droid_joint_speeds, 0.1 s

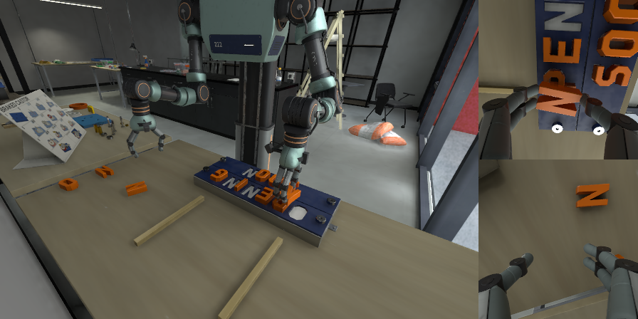R joints 4 -6 102 -7 -106 27, 436 -206 106, 0 -1 -100, 88 -47 0, 77, tips 0 -47 145, 12 47 146, -12 47 147. L joints -1 25 105 25 -101 -2, 413 353 107, 2 0 -100, -99 14 -2, 60, tips 0 40 145, 12 -35 147, -12 -39 146. Torso joints 906. Base. Camera 944 471 479, -78 -42 -46, -48 88 3

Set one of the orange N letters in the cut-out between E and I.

[0.00, 0.00, 0.00, -0.01, 0.00, 0.00, 0.39, 0.000, 0.000, 0.000, 0.000, 0.000, 0.000, 0.000, 0.000, 0.000, -0.07, -0.93, 0.29, -0.91, -0.29, 0.26, 0.64, 0.000, 0.000, 0.000, 0.000, 0.000, 0.000, 0.000, 0.000, 0.000, 0.000, 0.000, 0.000, 0.00]
